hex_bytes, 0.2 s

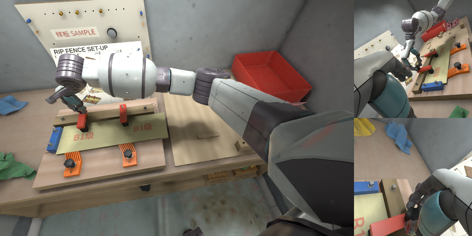R -429 523 437, 1 100 -1, -85 1 53, 21, tips 21 38 153, 34 80 154, 9 79 154. L -710 412 186, 26 94 23, -71 35 -62, 119, tips 21 14 152, 30 -130 154, 6 -130 154. Base. Head -27 54. Camera 654, 0 81 59, 100 0 0

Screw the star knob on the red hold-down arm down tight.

80A8058017FC812D39F1F7ED7B08278068328177F883281A800800800800800800000800800800800800800800800800800800800800800
